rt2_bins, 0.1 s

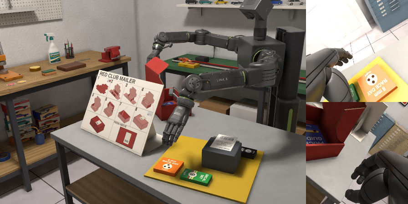R 608 -207 162, -7 14 -99, 62 78 7, 19, tips 13 23 105, 18 55 105, 3 55 105, -10 56 102, -23 58 92. L 556 636 124, 8 -6 -100, -52 -86 1, 81, tips 13 25 94, 18 -104 95, 3 -104 96, -10 -105 93, -24 -101 75. Base. Camera 613 1641 645, 1 -93 -36, -100 0 -4

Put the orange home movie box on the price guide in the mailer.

0 128 128 128 128 128 128 194 128 128 128 128 128 128 128 128 128 128 128 128 128 128 128 129 130 109 127 128 129 0 128 128 128 128 128 128 128 128 128 128 128 128 128 128 128 128 128 128
